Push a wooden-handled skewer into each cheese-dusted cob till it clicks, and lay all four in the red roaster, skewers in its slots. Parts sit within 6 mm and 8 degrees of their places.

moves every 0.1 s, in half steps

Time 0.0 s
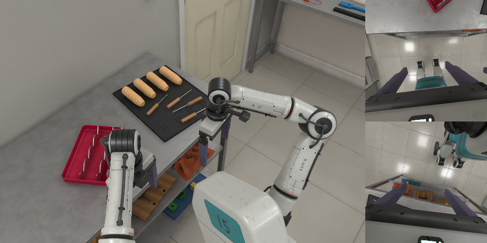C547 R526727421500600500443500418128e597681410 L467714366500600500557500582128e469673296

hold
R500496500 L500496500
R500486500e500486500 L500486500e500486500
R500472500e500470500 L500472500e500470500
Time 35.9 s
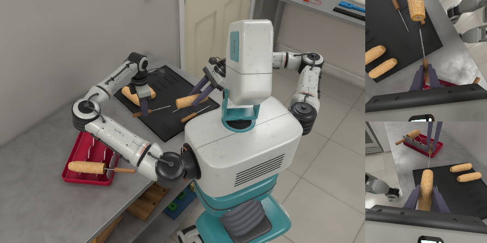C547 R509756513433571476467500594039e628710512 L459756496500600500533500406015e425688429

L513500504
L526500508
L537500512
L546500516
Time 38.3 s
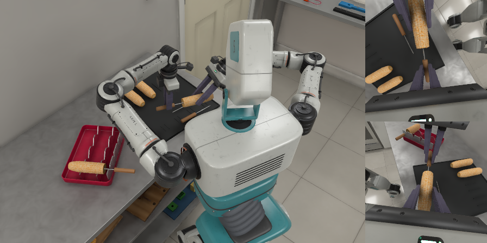C547 R514758515437574477467501594040e629709512 L484756505494600498534500406015e442686447

L501500496
L486500490e473502476
L480500489e473500474
L486500492
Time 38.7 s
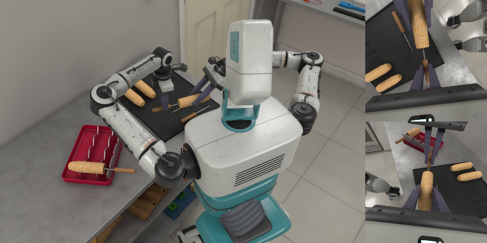C547 R509756513435572477467501594040e627709513 L480756503498600500533501406015e437686443

L493500495
hold
hold
R502500502500500502521
hold
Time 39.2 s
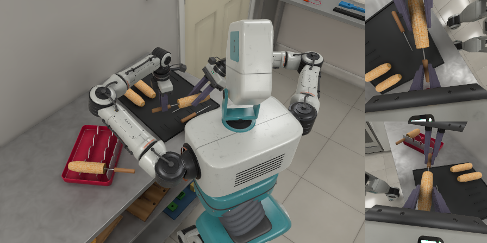C547 R509756513434571476467501594040e627709513 L480756503499600500533501406015e436686442

hold
hold
hold
hold
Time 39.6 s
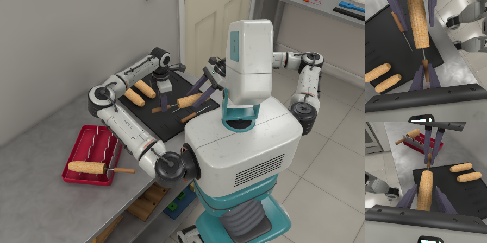C547 R509756513434571476467500594061e627709513 L479756502500600500533500406015e436686441

R502498500 L491498497
R504496501 L481498493
R509490503 L461500487
R513484504 L435500479
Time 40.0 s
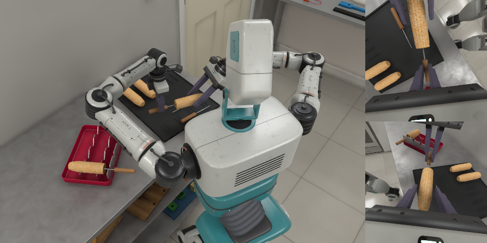C547 R510755513433571476467500594061e628709512 L475756501499600500533500406015e433687439

R509484506500502500500 L409500468500498498500e453508441
R502490510500504500500 L389498457500492498500e448506424
R481494520500514500500 L381498448500480500500e450506415
R455498534500528500500 L384498442500464500500
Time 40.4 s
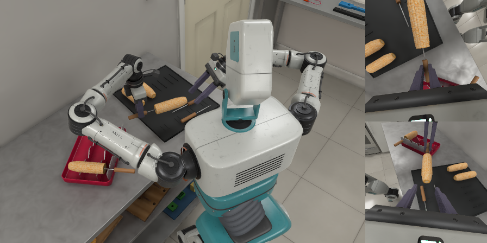C547 R510753516432571480472500596061e629708512 L452756492500600500540500408015e422689423

R428500551500542500500e450470517 L399500437498446500500
R407500570500554500500 L422500437498430500500
R394502578502562500500 L451500442500418500500
R391506583502568500500 L479498449500414500500
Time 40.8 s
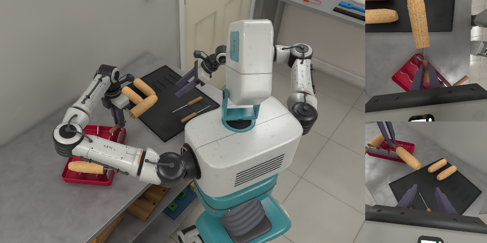C547 R491753530430571506509501600061e613700516 L434756478500600501580500440015e415692405

R389514585502570502500 L498498454498414500500e492500457
R389526585502570502500 L511500457498412498500e496496464
R398536579502566502500 L515500461500412498500e496502464
R413542568502558500500 L513500461500412500500e498500468
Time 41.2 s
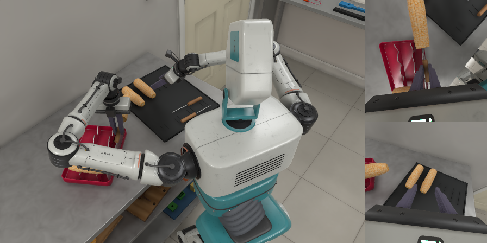C547 R467759548442571540557500582061e580698515 L436756468500600500600500503015e414692396

R434538552502546500500 L515498459500412500500
R455526534502532502500 L515498461500412498500
R475516521502518502500 L515500461500410498500
R490508510502508500500 L515502461500410500500
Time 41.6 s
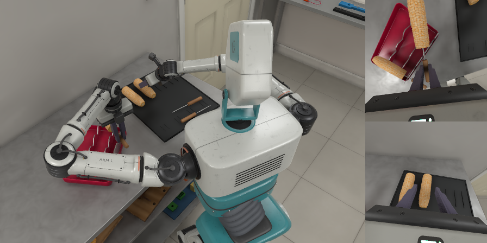C547 R456765556453571553575500566061e561704507 L439756459500600500576500565015e413693389

L513512461500416500500
L512526463500422500500e500510467
L511534470500434500500
L508530478500450500500
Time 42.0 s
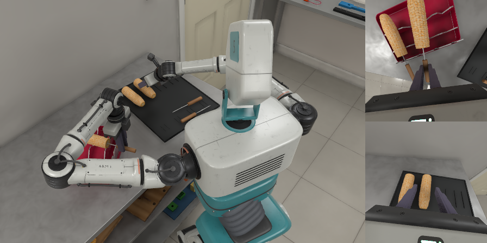C547 R456765556454571554576500565061e560704507 L441761452500600500527500596015e413696382

L506524487500470500500
L501512496500486500500
L500502498
L500498500500500502500
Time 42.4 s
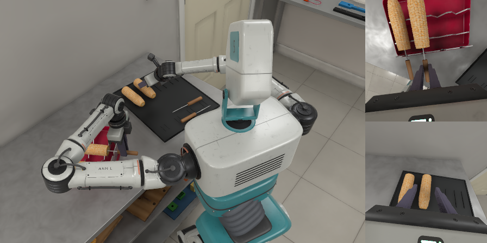C547 R456765556454571554576500565061e560704507 L442765450501600500512500599015e413698380

hold
hold
hold
hold
R499512504 L498506500
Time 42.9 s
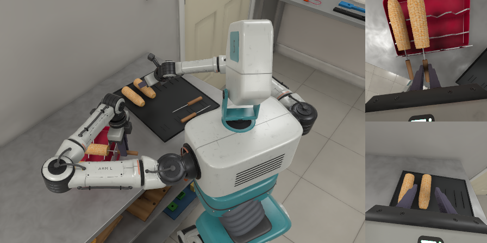C547 R456765556454571554576500565061e560704507 L442764450500600500513500599015e413698380

R495526507 L498514500
R490544512498500500500 L498522498
R487556517 L498528498
R488550514 L500526500
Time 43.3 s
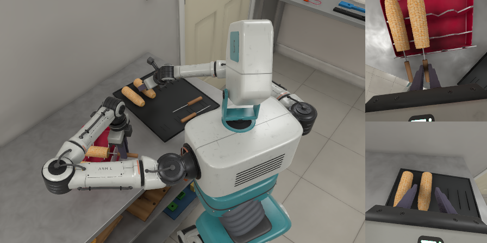C547 R454774559454571553576500565061e556711505 L442769450500600500513500599015e413699380

R492534510 L500518500
R495518505 L500508500
R498508500500502502474 L500504500500498500521
hold
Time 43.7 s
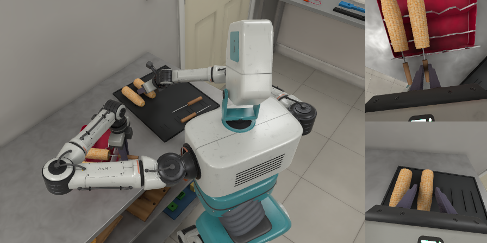C547 R453779560454571554576501565061e554714503 L442772450500600500512500599015e413700381

R500500500500500500500
hold
hold
hold
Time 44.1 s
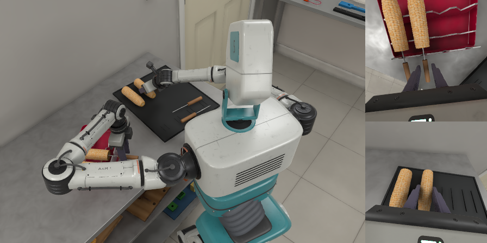C547 R453779560454571554576501565039e554714503 L442772450500600500512500599036e413700381

R500498500 L500498500
R500488500 L500488500
R500474500 L500474500
R502452500 L505460503500506500500
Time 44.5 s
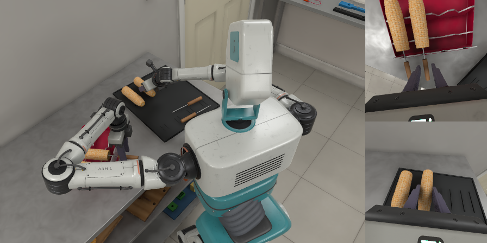C547 R453775560454571554576501564039e554713503 L442768450500600500513500599036e413699380

R502432500 L512454510500512500500
R512424498500496500500 L527466526500528500500
R528428495500492500500 L542484541500544500490e502466559
R553446490500484500500 L559496558500562500500e507462584
